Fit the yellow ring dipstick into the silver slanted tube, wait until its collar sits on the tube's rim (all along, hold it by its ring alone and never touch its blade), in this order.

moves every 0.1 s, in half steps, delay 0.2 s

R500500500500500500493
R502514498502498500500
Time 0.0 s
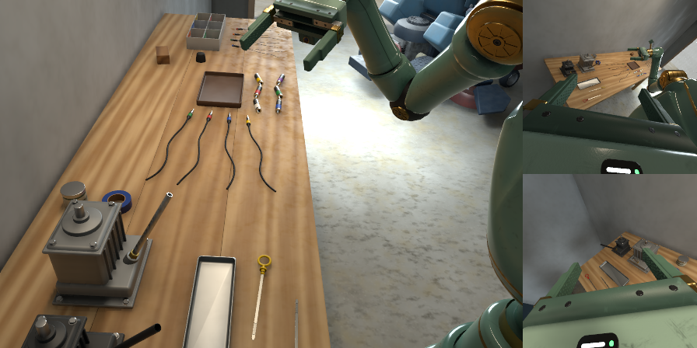C538 R508561404445537425420502560110e585596444 L568518279439537570569481570110e650551232

R506534496504496498488
R510564495506494496500
R513590491510490495492
R515606489512488493500e551510485
R513608489514488493493e545508485
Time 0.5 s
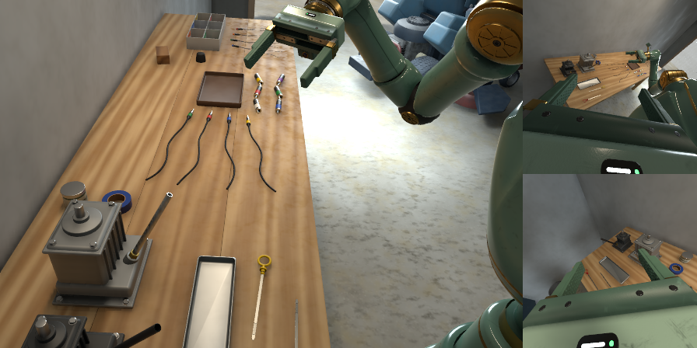C538 R510571402448541425418501557089e589598443 L568518279439537570569481570110e650551232

R511608487514488493500
R511608485514486493493
R511610485514486493500
R509608485514488495494e517504491
R507608482514488493500e507508488
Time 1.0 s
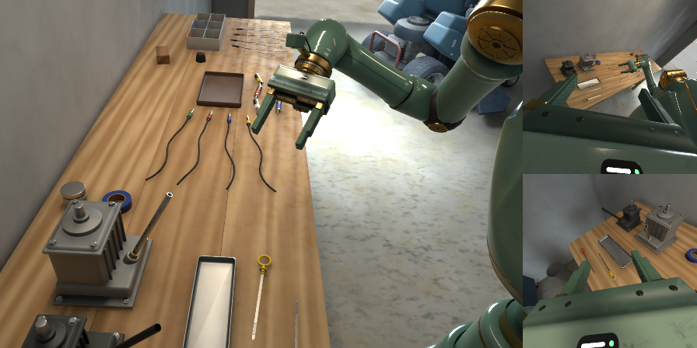C538 R512600399460552425412500547075e601599440 L568518279439537570569481570110e650551232

R505606480514488493492e499506492
R503606480514488493500e492506494
R503606480514488493493e487510491
R501596480512490495500e485512487
R499584480508494497500e487514483
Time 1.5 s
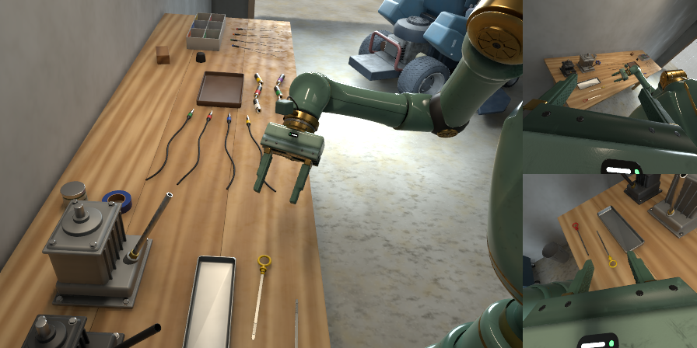C538 R514628393471563428407500537054e602601437 L568518279439537570569481570110e650551232

R499564484e491512481
R501544490e495510484
R500526494500500500500e497506490
R500514496e498504494
Re498502498
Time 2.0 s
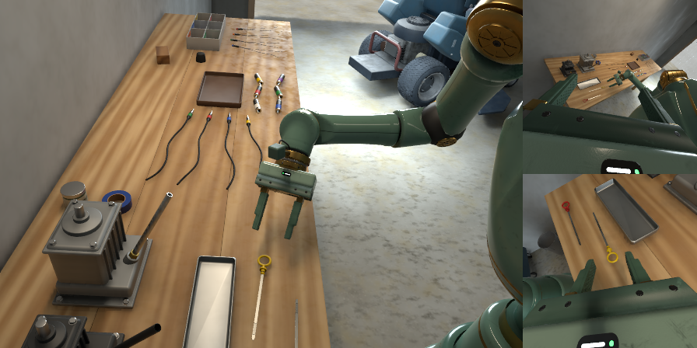C538 R514646389476567430406500533054e599604433 L568518279439537570569481570110e650551232

hold
hold
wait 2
R495518490
R489536477
R490540475
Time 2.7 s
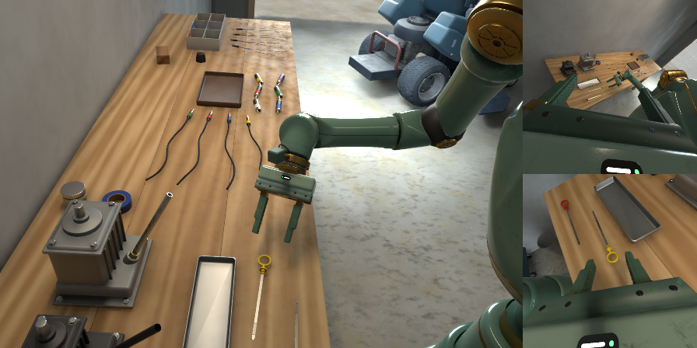C538 R513647389476567430406500533054e599604433 L568518279439537570569481570110e650551232

R491534479502498500500
R495526484
R495518488
R499512492
R498506496e499506488
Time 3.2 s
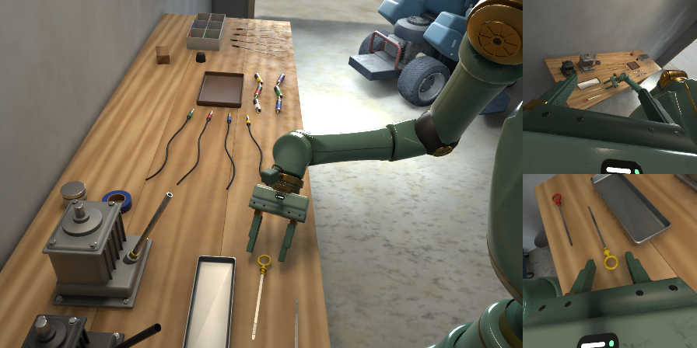C538 R511656383476567430405500532054e596607428 L568518279439537570569481570110e650551232

hold
R500500500
hold
R502500500500500500460
R500500500500500500460
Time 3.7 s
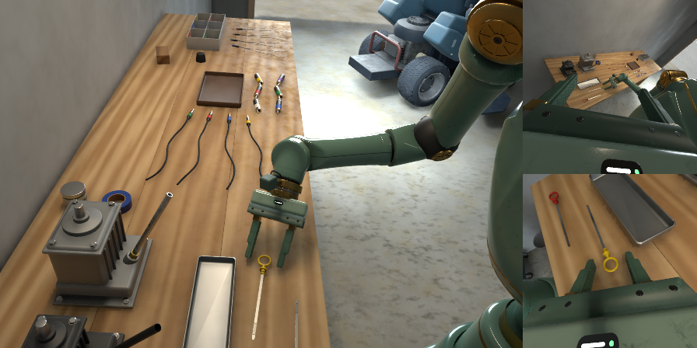C538 R511657382476567430405500532054e595608426 L568518279439537570569481570110e650551232

R500500500500500500460
R500498500500500500473
hold
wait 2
R500494500
R500480502
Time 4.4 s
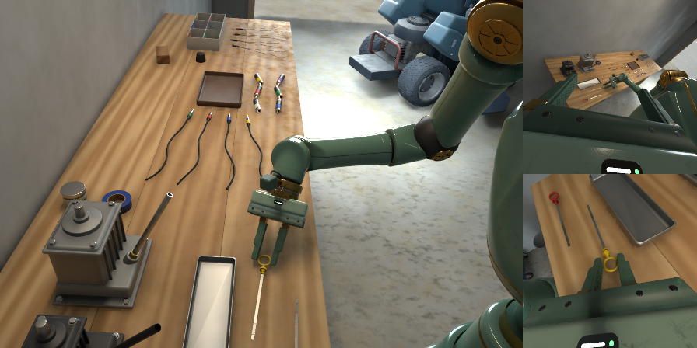C538 R511657382476567430405500532027e595608426 L568518279439537570569481570110e650551232

R500460502
R498442502498504496500
R494430502497512488500
R492426501495518480500e489494511
R490424503493522478500e483496509
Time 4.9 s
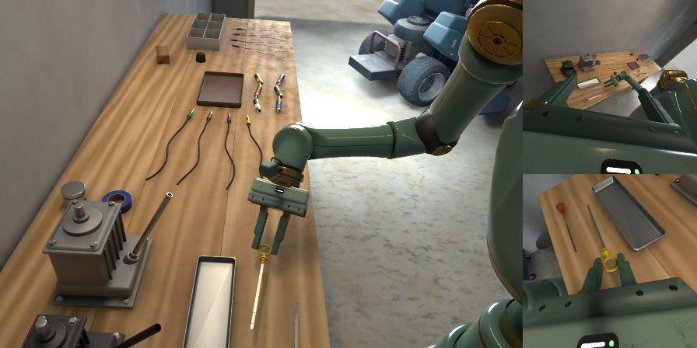C538 R510648382476568430406502534027e596607429 L568518279439537570569481570110e650551232

R488432503493520480500e479496509
R490448503495514484500
R492466501497510490500
R496482500498506494500
R498490500
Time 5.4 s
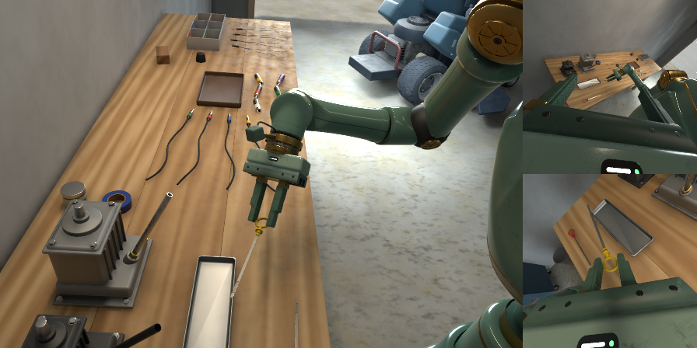C538 R508632383477569431414519548027e592605432 L568518279439537570569481570110e650551232

L502498500
R500498500500500500500
hold
hold
R496472502
R490446505500502498500
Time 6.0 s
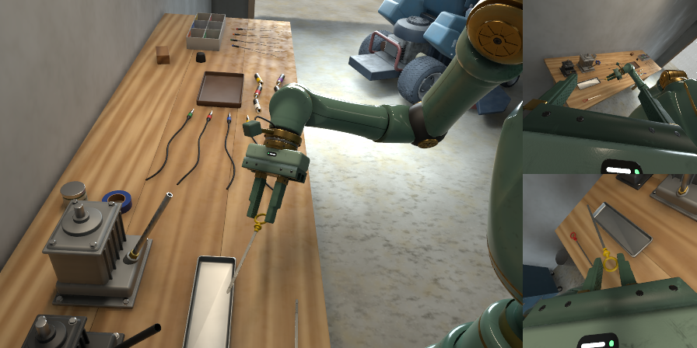C538 R507630383477569432416521550027e590605433 L568518279439537570569481570110e650551232

R488436507499508490500
R490440505495516482500e467494508
R490448503494522476500
R492454503494526474500
R492458505494526472500
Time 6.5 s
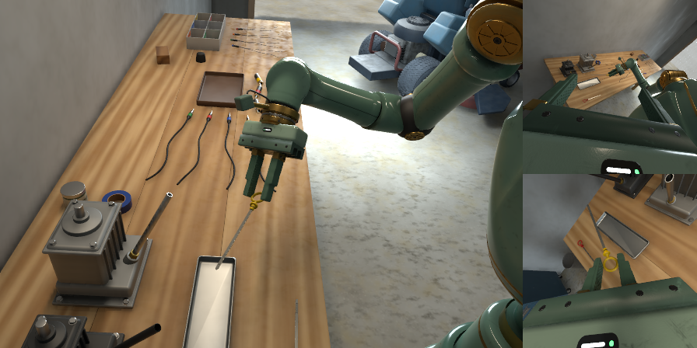C538 R505617385478570432422530556027e585603436 L568518280439537570569481570110e650551232

R492460505494526472500
R492460503494526472500
R494462504494526472500
R494462504494526472500
R494464506494526472500
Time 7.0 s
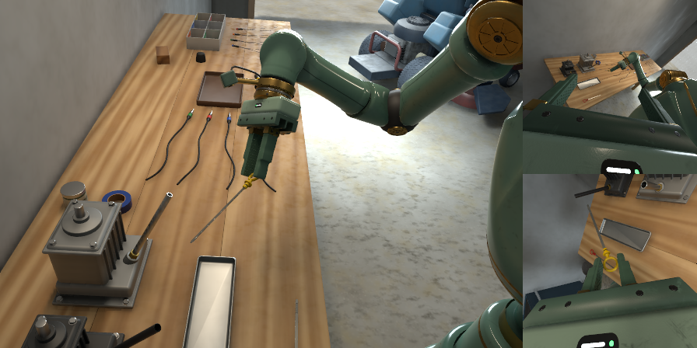C538 R503606386480572434448550569027e577601437 L568518279439537570569481570110e650551232

R494464504494526472500
R494464504494526472500e473486508
R492466505494528472500e473484508
R492468505494526472500e474488504
R494470504494526474500e476486506
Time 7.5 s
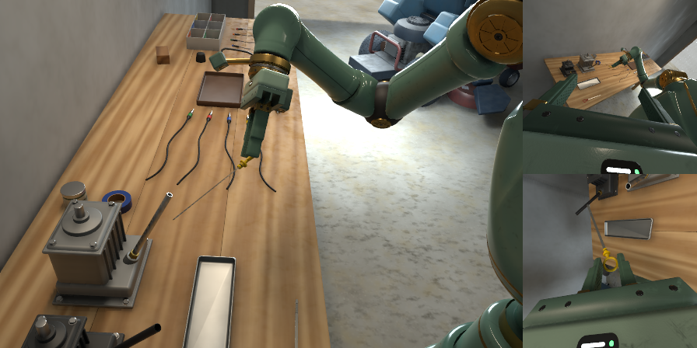C538 R501597387484573434481563575027e569598439 L568518279439537570569481570110e650551232

R494472504494526474500e479480513
R494472504494526472500e479480513
R494472506492526471500
R492474503494526472500
R492476503494526472500e479482509
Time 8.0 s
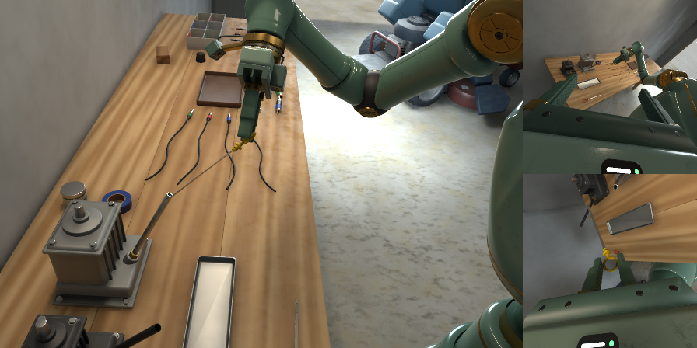C538 R499590388487574434516568572027e562593441 L568518279439537570569481570110e650551232

R492478501494526472500e481482509
R494478504494526472500
R494478504494526472500
R492480501494526472500e486486505
R490484501494526472500e486486505
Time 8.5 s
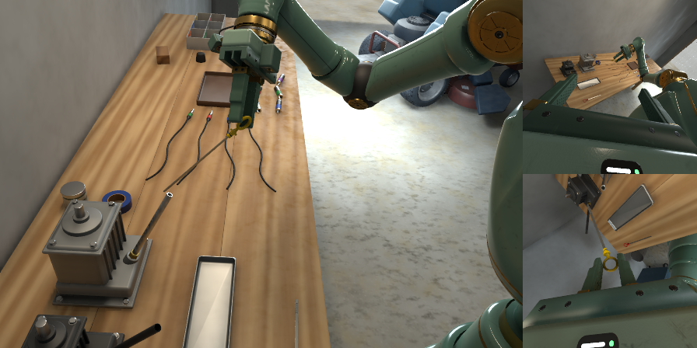C538 R497584389490573433549562561027e557589442 L568518279439537570569481570110e650551232

R492486501494526472500e486490501
R492486503494528474500e490490501
R490486501494528474500e490488503
R490488501494526472500
R490492501494524472500
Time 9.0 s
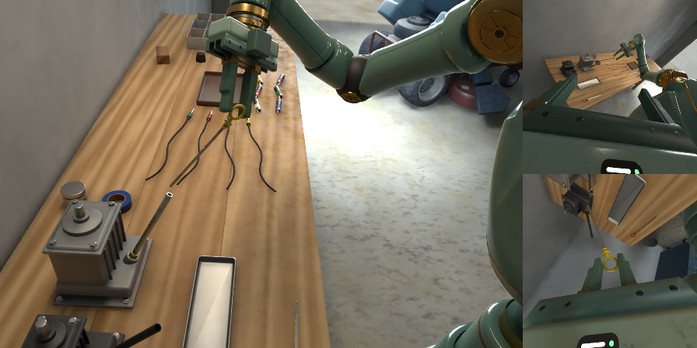C538 R494580390492572431576549542027e553586442 L568518279439537570569481570110e650551232

R492492499496522476500
R492494499495518482500
R488496499497510490500e494492502
R484498501e494486508
R488500501500502500500
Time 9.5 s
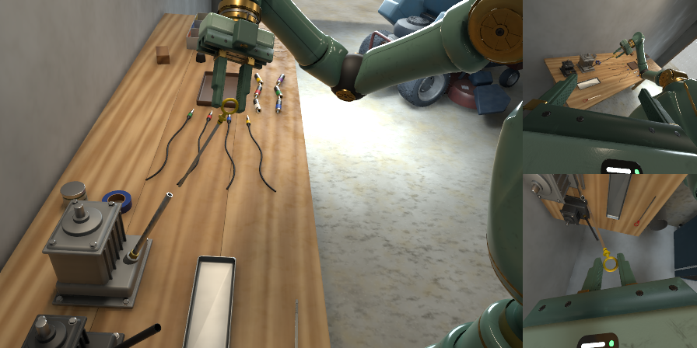C538 R492578389494570429592532524027e550585441 L568518279439537570569481570110e650551232

R494500500
hold
R500498500
hold
hold
R496508502500500498500
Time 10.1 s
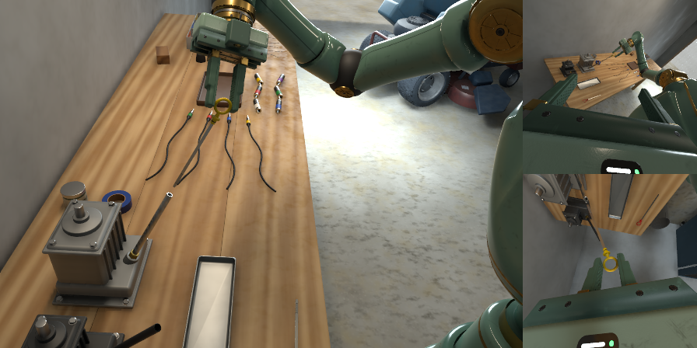C538 R490578389493570429592532523027e549583442 L568518279439537570569481570110e650551232

R494516502
R492518499
R494514500
R492514497
R492518497
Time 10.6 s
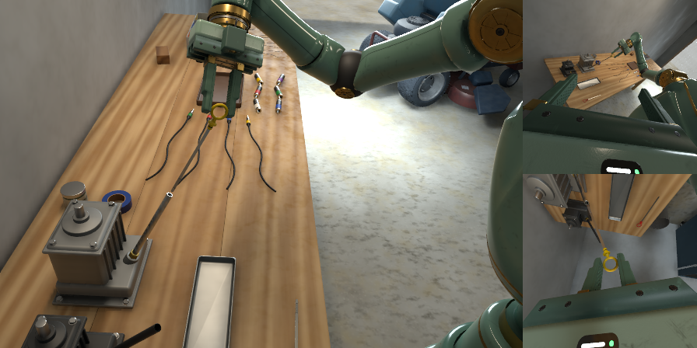C538 R488581389494570429592531523027e549584442 L568518279439537570569481570110e650551232

R488524495
R484532495
R476544492
R471554490
R467558490
